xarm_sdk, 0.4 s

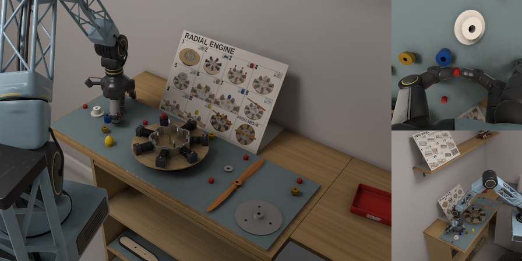R 690 111 913, 0 0 -100, 97 24 0, 14, tips 0 -20 158, 30 125 157, 0 17 160, -30 125 157. Base. Camera -526 -553 1844, 77 24 -59, 31 -95 1
arm.set_servo_cartesian([689.8, 111.4, 912.7, 180.0, 0.3, 104.1])
arm.set_gripper_position(78)
arm.move_thumb(0.0, -20.5, 158.1)
arm.move_index(30.3, 124.7, 157.0)
arm.move_middle(0.0, 16.8, 160.3)
arm.move_ring(-30.3, 124.5, 156.7)
base.move(0.0, 0.0, 0.0)

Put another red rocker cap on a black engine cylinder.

arm.set_servo_cartesian([690.0, 111.6, 910.9, 179.9, 0.2, 104.0])
arm.set_gripper_position(0)
arm.move_thumb(0.0, -17.8, 156.2)
arm.move_index(30.3, 114.0, 165.0)
arm.move_middle(0.0, 12.8, 157.3)
arm.move_ring(-30.3, 114.6, 164.6)
base.move(-0.1, 0.0, 0.0)
